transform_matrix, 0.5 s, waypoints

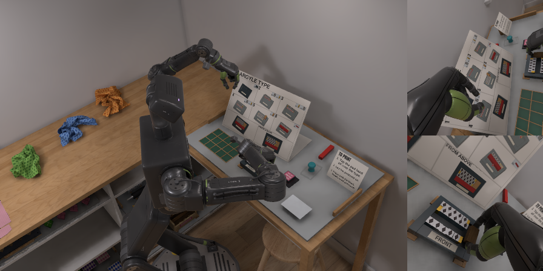R 415 105 61, 1 -1 -100, 85 52 0, 18, tips 15 24 124, 15 69 125, 7 45 63, -10 43 56, -22 41 51. L 340 392 314, 0 -1 -100, -96 27 0, 5, tips 15 -32 125, 16 -62 125, 7 -44 74, -10 -40 66, -21 -38 59. Base. Camera 107 -1128 1438, 4 74 -67, 98 -15 -11
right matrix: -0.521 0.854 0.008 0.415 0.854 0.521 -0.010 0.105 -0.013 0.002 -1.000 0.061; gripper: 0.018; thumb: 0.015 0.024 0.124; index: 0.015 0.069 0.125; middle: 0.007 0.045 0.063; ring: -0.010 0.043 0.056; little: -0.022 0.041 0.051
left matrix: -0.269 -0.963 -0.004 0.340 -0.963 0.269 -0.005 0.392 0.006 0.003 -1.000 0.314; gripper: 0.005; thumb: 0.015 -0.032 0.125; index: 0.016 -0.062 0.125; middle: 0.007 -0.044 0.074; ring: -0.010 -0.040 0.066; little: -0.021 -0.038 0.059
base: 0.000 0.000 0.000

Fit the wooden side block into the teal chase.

right matrix: -0.520 0.854 0.009 0.423 0.854 0.520 -0.010 0.114 -0.013 0.002 -1.000 0.061; gripper: 0.003; thumb: 0.017 0.045 0.118; index: 0.018 0.049 0.119; middle: 0.007 0.044 0.064; ring: -0.010 0.042 0.056; little: -0.021 0.041 0.051
left matrix: -0.270 -0.963 -0.004 0.340 -0.963 0.270 -0.005 0.392 0.006 0.003 -1.000 0.314; gripper: 0.006; thumb: 0.015 -0.032 0.124; index: 0.016 -0.061 0.125; ring: -0.010 -0.040 0.065; little: -0.021 -0.039 0.059
base: 0.000 -0.001 0.000
